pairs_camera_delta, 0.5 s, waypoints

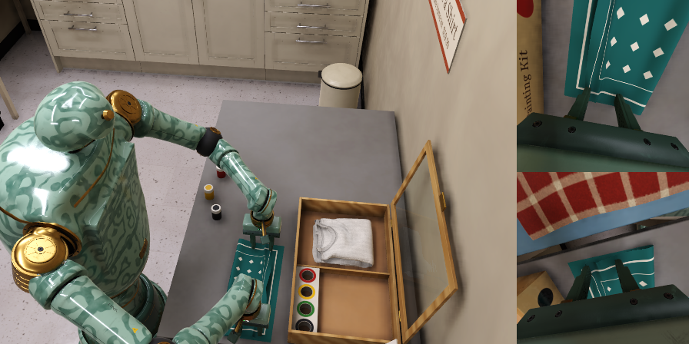R -23 432 1312, 3 67 74, -99 -10 13, 44. L 12 230 1505, 1 72 69, -99 -9 11, 44. Base. Camera 1261, -1 -69 -72

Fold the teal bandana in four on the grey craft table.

R: position x=+0 y=+3 z=+3 rotation rx=+0.0 ry=+0.0 rz=-0.1 | L: position x=+0 y=+3 z=+3 rotation rx=+0.0 ry=+0.0 rz=-0.1 | base forward=+0 left=+0 turn_left=+0.0
